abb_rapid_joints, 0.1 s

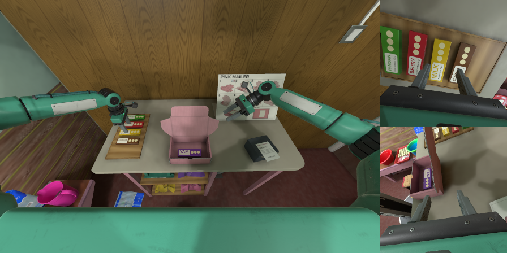R joints 69 52 -76 89 126 -68 -64, 607 -196 1035, -12 76 -63, 99 3 -16, 56. L joints 93 54 -115 92 91 -68 -49, 609 370 940, 0 0 -100, -100 -7 0, 56. Torso joints 724. Base. Head 0 50. Camera 133 0 1510, 64 0 -77, 0 -100 0
T_ROB_R: MoveAbsJ [68.8,51.9,-75.8,88.5,125.7,-67.9,-63.6], vmax, fine, tool0;
T_ROB_R: g_MoveTo 56.1;
T_ROB_L: MoveAbsJ [93.1,54.0,-114.5,91.9,91.4,-67.7,-48.7], vmax, fine, tool0;
T_ROB_L: g_MoveTo 56.1;
Set_torso [724.1];
Set_base [0.0,0.0,0.0];
Set_head [0.0,49.9];

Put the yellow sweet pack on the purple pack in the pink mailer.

T_ROB_R: MoveAbsJ [68.7,51.9,-75.8,88.6,125.7,-67.8,-63.7], vmax, fine, tool0;
T_ROB_L: MoveAbsJ [92.3,53.7,-113.9,88.3,92.0,-67.5,-51.2], vmax, fine, tool0;
Set_base [0.1,0.0,0.0];
